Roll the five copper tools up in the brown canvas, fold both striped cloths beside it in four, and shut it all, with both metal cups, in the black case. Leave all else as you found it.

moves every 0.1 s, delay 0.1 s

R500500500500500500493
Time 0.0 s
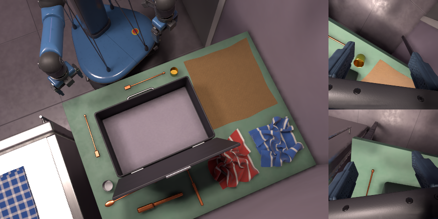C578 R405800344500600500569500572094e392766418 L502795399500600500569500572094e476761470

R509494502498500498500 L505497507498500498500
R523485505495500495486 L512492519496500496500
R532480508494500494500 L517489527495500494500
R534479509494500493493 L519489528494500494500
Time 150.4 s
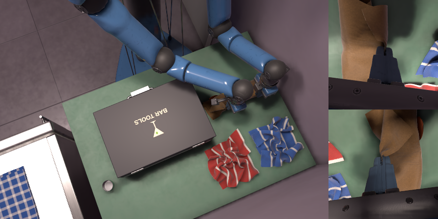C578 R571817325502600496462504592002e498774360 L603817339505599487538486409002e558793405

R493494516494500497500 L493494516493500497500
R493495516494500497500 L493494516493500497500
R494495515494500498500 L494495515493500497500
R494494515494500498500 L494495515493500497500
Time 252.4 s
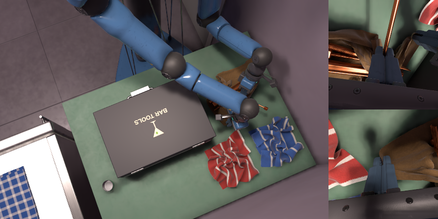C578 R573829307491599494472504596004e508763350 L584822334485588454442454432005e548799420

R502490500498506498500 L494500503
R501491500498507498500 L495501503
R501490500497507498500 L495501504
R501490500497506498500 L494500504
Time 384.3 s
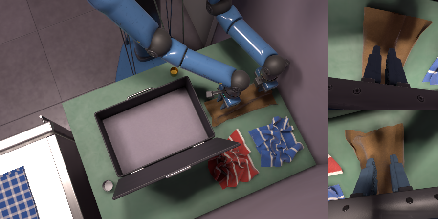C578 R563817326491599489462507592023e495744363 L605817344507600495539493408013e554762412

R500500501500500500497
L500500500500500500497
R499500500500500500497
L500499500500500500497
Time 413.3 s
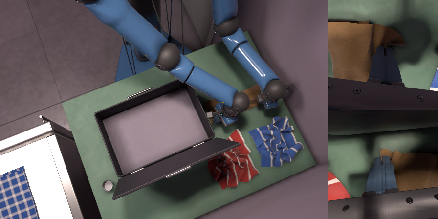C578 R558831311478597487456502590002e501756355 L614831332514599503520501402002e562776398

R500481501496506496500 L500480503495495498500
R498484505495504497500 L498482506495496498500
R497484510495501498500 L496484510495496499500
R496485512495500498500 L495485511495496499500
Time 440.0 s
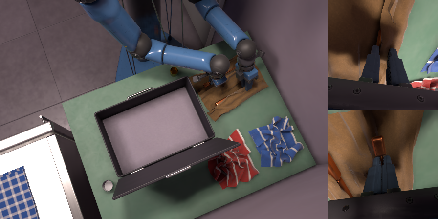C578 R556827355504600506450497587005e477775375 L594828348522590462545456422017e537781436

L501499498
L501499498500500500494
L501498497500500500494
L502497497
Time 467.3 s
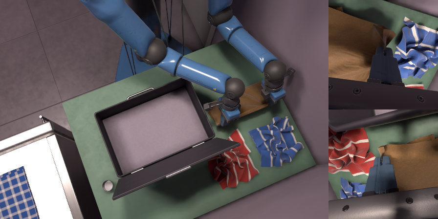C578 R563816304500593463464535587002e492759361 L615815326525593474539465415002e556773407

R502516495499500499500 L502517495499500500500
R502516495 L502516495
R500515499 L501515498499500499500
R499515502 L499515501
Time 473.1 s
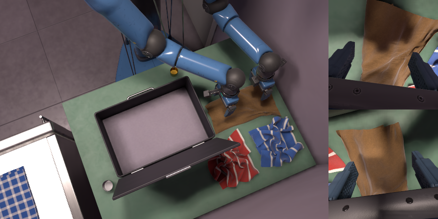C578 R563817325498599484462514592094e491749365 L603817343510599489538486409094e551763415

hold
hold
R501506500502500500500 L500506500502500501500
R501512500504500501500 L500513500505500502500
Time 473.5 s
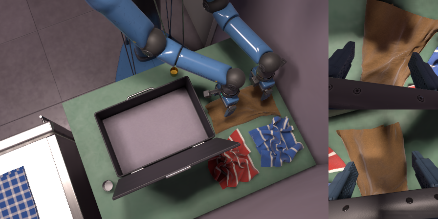C578 R563817325498599484462514592094e492748365 L603817343510599489538486409094e551763415

R501514499505500502500 L500516500506500502500
R501515499505499502500 L500515500505500502500
R501514499504499501500 L500514499
R500513500 L500513500501500501500
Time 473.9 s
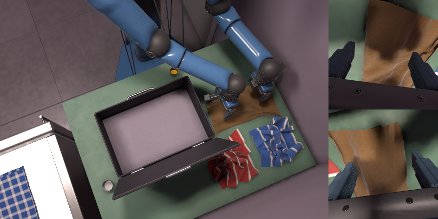C578 R563824325495600492461506592094e496744361 L603824343507600497538494408094e554762411

R500513501501500500500 L500513501
R500512501 L500512501501500500500
R500512500 L500512500
R500512500 L500512500
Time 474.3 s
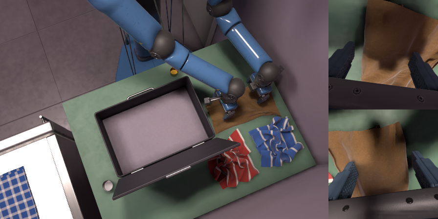C578 R563830325495600493461504592094e500741360 L603830343506600498538496408094e555762410

R500507499501500501500 L500507500
R500502500 L500502500
hold
hold
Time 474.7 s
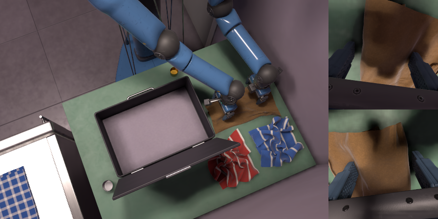C578 R564833325494600494461503592094e502738358 L603833343506600499538496408094e555762410

R500500500499500500493 L500501500500500500493
hold
L500500500
L500500499499500500497
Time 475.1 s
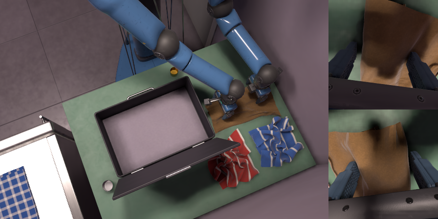C578 R564833325494600493461504592087e502738359 L603833343506600499538497408087e555762409

hold
hold
R500500500500500499493 L500500500500500500493
L500500501
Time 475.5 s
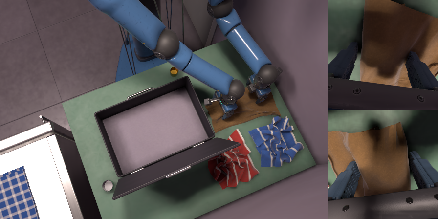C578 R564833325495600493461504592080e502738359 L603833343506600499538496408077e555762409

R499500500500501500494 L500500501500500500493
L499500501
R500500501 L499500501500500499494
hold
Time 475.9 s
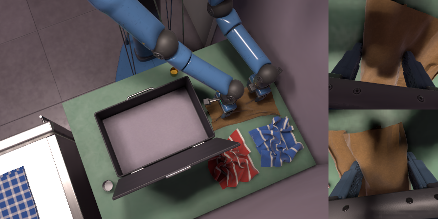C578 R563833325494600494462504592075e501739359 L602833344506600499538496408064e554762410

L500500500500500500500
R500500500500500500493 L500500500500500500493
hold
R500500500 L500500501500500500497
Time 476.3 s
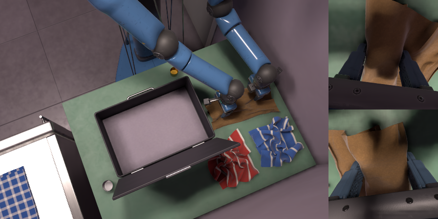C578 R563833326494600494461504592073e501739359 L602833344506600499538496408057e554762410

hold
hold
R500500500500500500504 L499500501500500500493
hold
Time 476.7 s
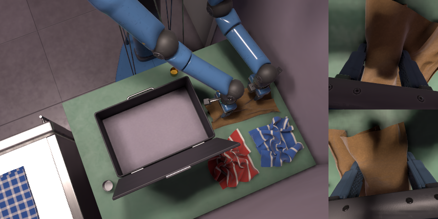C578 R563833326494600494461503592072e501739359 L602833344507600498539496408055e554762410

R500500499499501500500
hold
L500500501
hold
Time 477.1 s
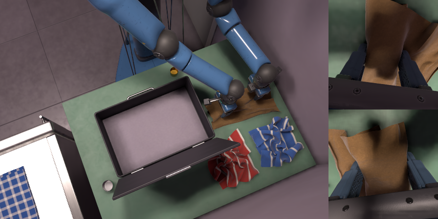C578 R563833326494600494461503592072e502738359 L602833344506600498539496408055e554762410

hold
hold
hold
hold
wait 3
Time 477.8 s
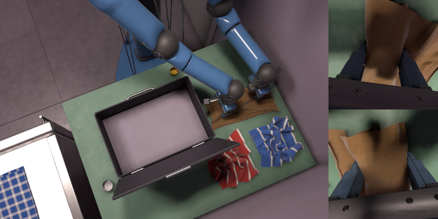C578 R563833326494600494461503592072e502738359 L602833344506600498539496408055e554762410

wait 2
R500497500 L500497501
R500494500 L500494501
R500493499 L500493501
R499492499 L499493501
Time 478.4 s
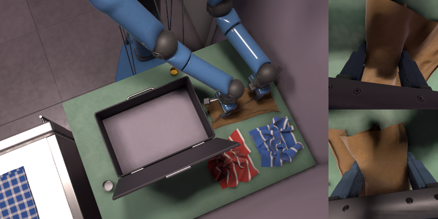C578 R563831326494600494461504592072e500740360 L603831344506600498539496408055e554762411

R499493500 L499493501
R500493500 L500493501
R500493499 L500493501
R500493499 L500493501
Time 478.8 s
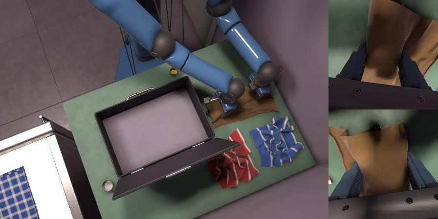C578 R563829326495600494461504592072e498742360 L602829344506600498539496408055e554762411

hold
hold
hold
R500497500 L499498501
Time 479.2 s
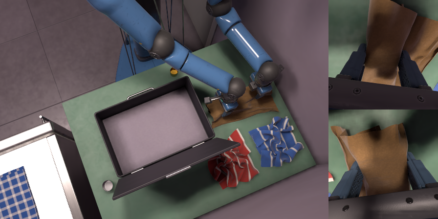C578 R563827326495600494461504592072e498742360 L602827344506600498539496408055e554762411

R500492500 L499493501
R499487500 L499487501
R499485500 L499485501
R500483500499501499500 L499484502500501500500
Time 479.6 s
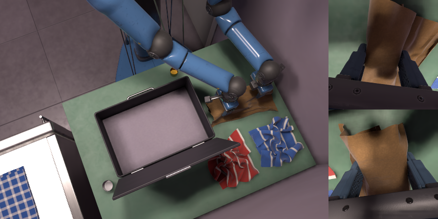C578 R563823326495600494461504592072e496744361 L602823344506600498539496408055e554762411

R500479500498500499500 L499480502499501499500
R499475501497500499500 L499476502498501499500
R499474501497501499500 L499474502497501499500
R499474501497501499500 L499474502
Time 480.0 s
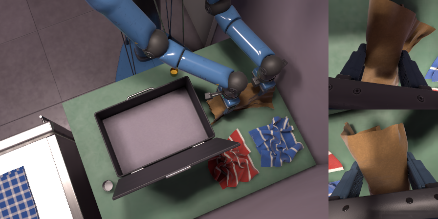C578 R563813326496599490461507592072e492747364 L602813344508600495539492408055e552762413

R499473501497501499500 L499474502498501499500
R499473501497501499500 L499474502497501499500
R499474501497500500500 L499474502498501499500
R498474501497501500500 L499475502498501499500
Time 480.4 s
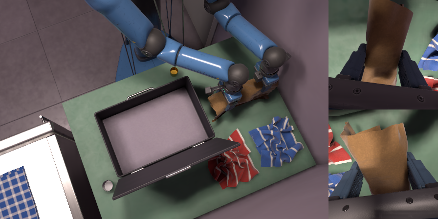C578 R563802327498599486461512591072e490749366 L602802345509599491539488409055e552763414

R497476500497501499500 L497476501497501499500
R495478499497500499500 L495478501498501499500
R494478498497501499500 L494479500498501499500
R494478498497501499500 L494478499497501498500
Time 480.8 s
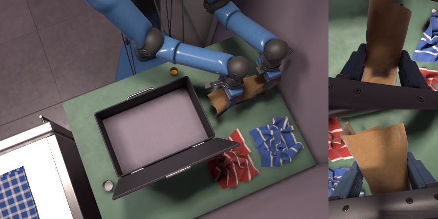C578 R561792327500598482462516591072e488750367 L600792345511599487538484409055e551763414

R494478499497501499500 L494479500497501498500
R492479499497501499500 L493480499498501499500
R486483496497501499500 L486484497498501499500
R479488493 L479488494
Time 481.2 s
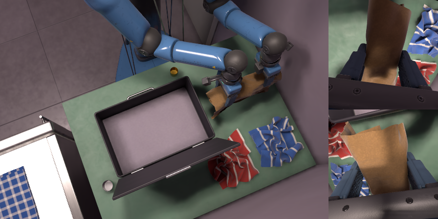C578 R557784326501598478462521590072e486752368 L596784344513598483538479410055e551763415

R475490492498500500500 L475491493499501500500
R474491491498500499500 L474492492499501500500
R471495490 L471495491499501499500
R469498488499501500500 L469498490
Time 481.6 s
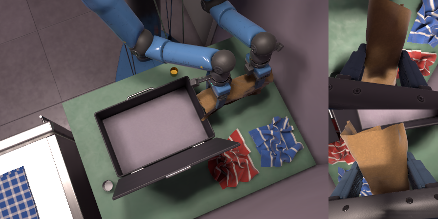C578 R545781322502597477462523590072e478755368 L585781340514597481538477410055e549763415

R468499488 L468499490
R468499488 L468499490
R468499488499501500500 L467500490
R467499488 L467500490499501500500
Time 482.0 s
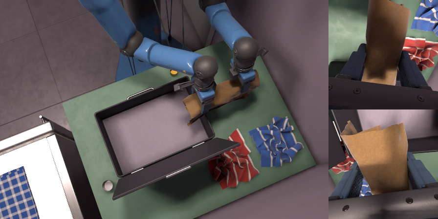C578 R531781317502597476462523590072e469759369 L571781335514597481538477410055e547763415

R467499488 L467500490
R467499488499501500500 L467500490
R468499488 L467500489
R468499488499501500500 L468500489
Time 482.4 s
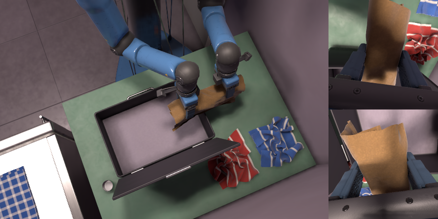C578 R517781312503597475462524589072e461761371 L556781330515597480538476411055e545763412

R469500488 L469500490
R470500488 L469501490
R470500489500501501500 L470501490
R471500489 L470501490501501501500
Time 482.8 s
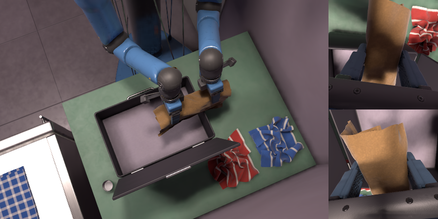C578 R504781307503597475462524589072e455762374 L543781325515597480538476411055e543762408

R471501489 L470501491
R471501489 L470501491
R471500489 L470500490
R472500489500501500500 L471501490501501501500
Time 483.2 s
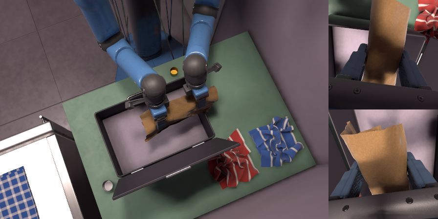C578 R491782303502597476462523590072e451763376 L530782321514597480538476411055e539760402

R479503492501501501500 L478504493502501501500
R486505495501501501500 L485506496
R489506496 L488507497502501501500
R490507496501501500500 L489507497
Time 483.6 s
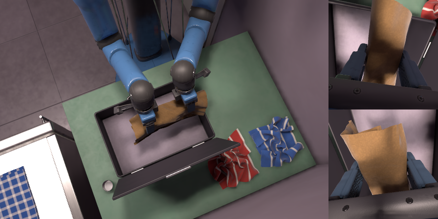C578 R483784300501597478462521590072e449763376 L523784318513598482538479410055e537759399

R490507496501501501500 L489507498502501501500
R490506496501501501500 L489506498
L493504499
R498500499
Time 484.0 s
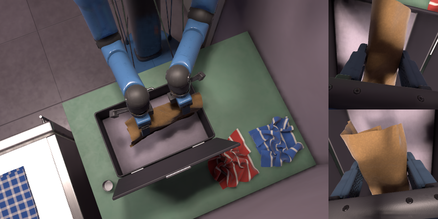C578 R479787298500598480462519590072e448763376 L519787317512598484538480410055e536759397

hold
hold
hold
hold
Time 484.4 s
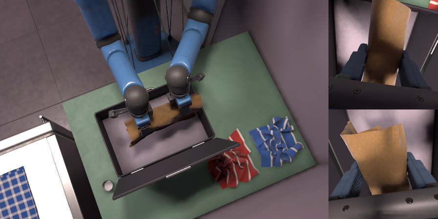C578 R479787299500598480462519591072e448763376 L519787317512598483538480410055e536759397

hold
hold
hold
hold
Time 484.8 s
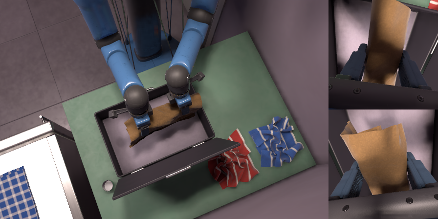C578 R479787298500598480462519591072e448763376 L519787317512598483538480410055e536759397

L500500501501501500500
hold
hold
hold
R498506503501500500500 L496507505502501501500
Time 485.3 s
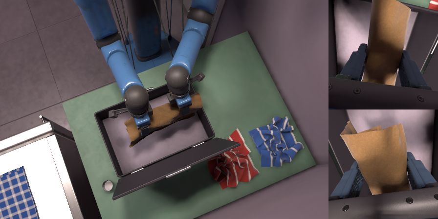C578 R479787298500598480462519591072e448763376 L519787317512598484538480410055e536759397

R494513506502500501500 L493514508504501501500
R492516507503501501500 L491516509504501501500
R492516507503501501500 L491516509504501502500
R492516508503501502500 L491517509504501502500
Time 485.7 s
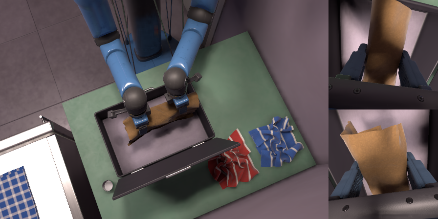C578 R476794301499599485461514591072e447763380 L515794320510599489539486409055e536759398

R493516507503501502500 L492517508504501501500
R496514505502501501500 L494515507503501501500
R498513504502501501500 L497513506503501502500
R499512504 L498513505
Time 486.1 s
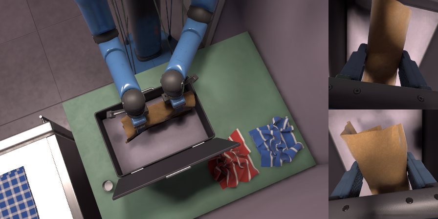C578 R474801304496599489461509592072e446763382 L513801323508599493539490408055e536760400

R499512503501501500500 L498513505502501501500
R499512503502501501500 L498513505503501501500
R499511502502501501500 L498513504503501501500
R502510496 L500511498502501501500
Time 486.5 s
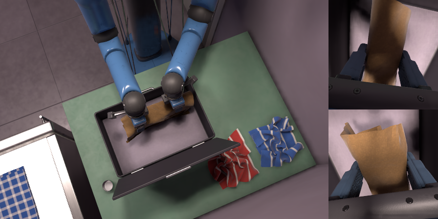C578 R473807306495600492461505592072e445763383 L512806324507600496539494408055e536760400

R505509490 L503510492
R506509488500501500500 L504509489
R506509488 L504510489501501501500
R506508487500501500500 L504509489
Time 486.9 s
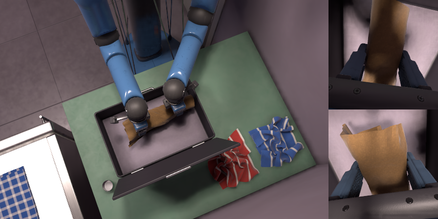C578 R475812301495600493461504592072e447763378 L514811320507600498539495408055e536759397

R506508488 L504509489
R506508488 L504509489
R505508488500501500500 L504509489501501501500
R505508488 L504509490
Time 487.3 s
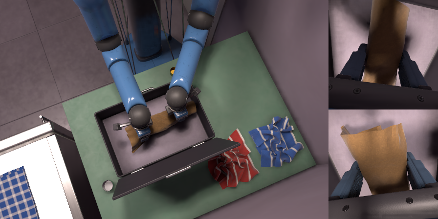C578 R477816296494600494461503592072e449762373 L516815315506600498539496408055e535757392

R505508489499501500500 L504509490500501500500
R505507489 L503509490
R505507490 L503508491
R505508490499501499500 L503508491499501500500
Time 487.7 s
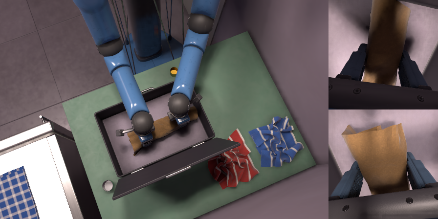C578 R479820291494600494461504592072e451762369 L518820310507600498539496408055e535755388

R505508489 L504509490
R505508489498501499500 L504509490
R505507489 L504508490
R505507490 L503507491499501500500
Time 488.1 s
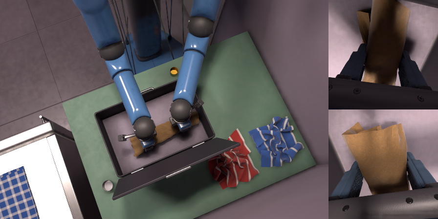C578 R481824287495600492461505592072e453761365 L520824305507600497539495408055e535753384

R505506490 L503506491
R505505490499501499500 L503507491
R505505490 L503507491
R505505490 L503506490499501500500
